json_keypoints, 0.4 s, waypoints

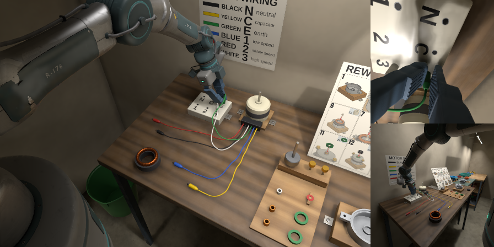R 772 49 866, 12 -30 -95, 98 17 7, 9. Camera 126 -402 1557, 48 50 -72, 65 -75 -8
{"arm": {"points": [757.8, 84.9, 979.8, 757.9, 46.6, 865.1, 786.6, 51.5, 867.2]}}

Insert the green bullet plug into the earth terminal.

{"arm": {"points": [757.1, 84.8, 981.1, 749.2, 45.5, 865.8, 793.0, 52.9, 868.9]}}
